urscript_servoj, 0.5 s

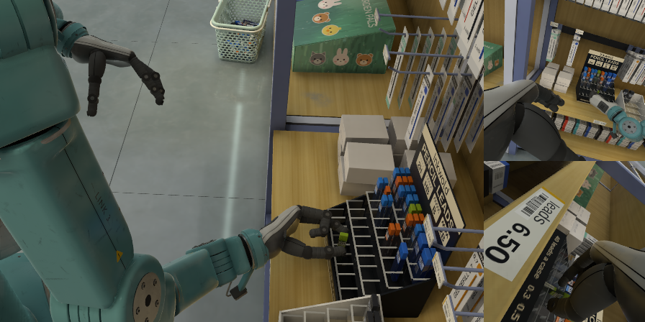R joints 17 16 -32 59 -112 -54 64, 529 -336 479, 59 -80 -11, 81 58 14, 11, tips 15 28 124, 15 65 126, 6 43 74. L joints 11 38 -31 119 67 -38 20, 381 47 620, -30 -77 -57, -94 35 3, 96, tips 15 12 123, 21 -106 124, 4 -106 125. Torso joints 105. Camera 72 -603 1182, 47 52 -71, 75 -66 0
servoj([0.2925, 0.2856, -0.5587, 1.0340, -1.9527, -0.9501, 1.1196]) # right
rq_move(225) # right
set_thumb([0.015, 0.028, 0.124]) # right
set_index([0.015, 0.065, 0.126]) # right
set_middle([0.006, 0.043, 0.074]) # right
servoj([0.1838, 0.6554, -0.5390, 2.0767, 1.1775, -0.6675, 0.3493]) # left
rq_move(0) # left
set_thumb([0.015, 0.012, 0.123]) # left
set_index([0.021, -0.106, 0.124]) # left
set_middle([0.004, -0.106, 0.125]) # left
set_torso([0.105])

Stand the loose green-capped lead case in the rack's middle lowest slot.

servoj([0.1094, 0.2702, -0.5139, 1.3918, -1.8868, -0.9151, 0.8518]) # right
